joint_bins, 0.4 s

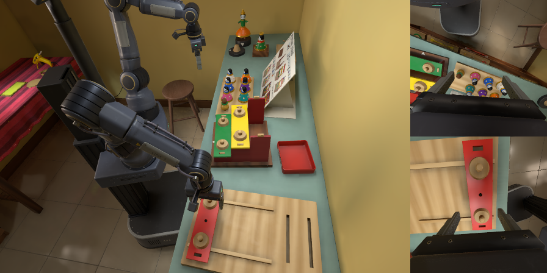R joints 54 13 20 113 -28 48 -88, 324 -434 921, -1 1 -100, -95 32 1, 86. L joints -21 4 -15 104 -19 75 11, 381 249 1081, 0 0 -100, 0 100 0, 110. Torso joints 515. Base. Camera 361 -833 1670, -1 69 -72, 99 -11 -12

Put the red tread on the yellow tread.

159 143 128 122 125 111 106 200 128 128 128 128 128 128 128 255 128 128 128 128
